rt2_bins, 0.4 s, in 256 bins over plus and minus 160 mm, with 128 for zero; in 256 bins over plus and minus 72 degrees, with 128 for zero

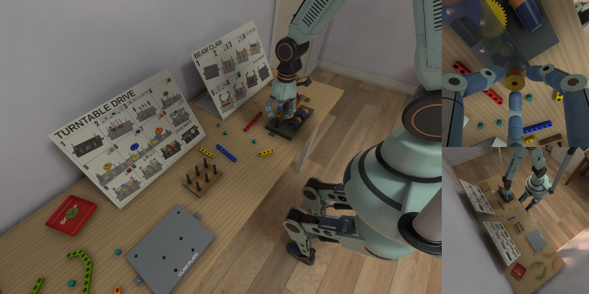R 339 -32 817, 0 0 -100, -39 92 0, 32, tips 0 -25 147, 21 12 147, -21 12 147. Base. Camera 108 572 1355, 44 -48 -76, -79 -62 -6

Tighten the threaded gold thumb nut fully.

0 128 128 128 128 128 200 196 128 128 128 128 128 128 128 128 128 128 128 128
